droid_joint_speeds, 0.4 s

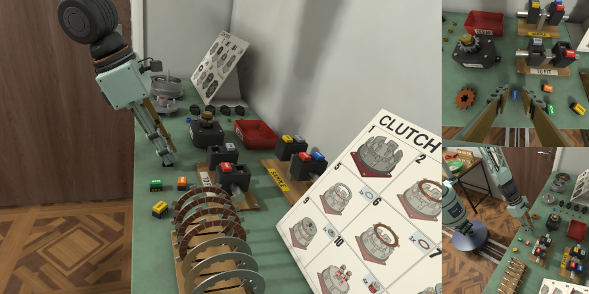R joints -9 44 118 -146 11 159, 848 86 44, 47 -4 -88, -9 -100 0, 37. Torso joints 152. Camera 783 -545 403, 28 84 -47, 96 -25 11

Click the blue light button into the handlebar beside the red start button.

[0.00, 0.00, 0.00, 0.01, 0.00, -0.01, 1.00, 0.000]
